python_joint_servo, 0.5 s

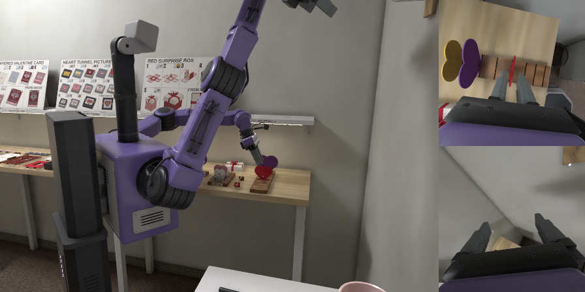R joints 156 14 72 27 68 104 0, 547 -277 673, 89 -11 -44, -25 -93 -27, 94. L joints 109 27 72 67 94 75 -37, 668 100 104, 27 -33 -91, -78 -62 0, 24. Torso joints 562. Base. Camera -241 -913 496, 55 80 -23, 83 -56 0
right.servo_j([2.729, 0.253, 1.261, 0.469, 1.181, 1.813, -0.003])
right.gripper.move(0.094)
left.servo_j([1.894, 0.466, 1.257, 1.173, 1.645, 1.308, -0.637])
left.gripper.move(0.024)
torso.move(0.562)
base.move(0.000, 0.000, 0.000)

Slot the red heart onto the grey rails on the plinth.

right.servo_j([2.729, 0.254, 1.261, 0.471, 1.181, 1.813, -0.002])
left.servo_j([1.851, 0.452, 1.254, 1.164, 1.639, 1.263, -0.621])
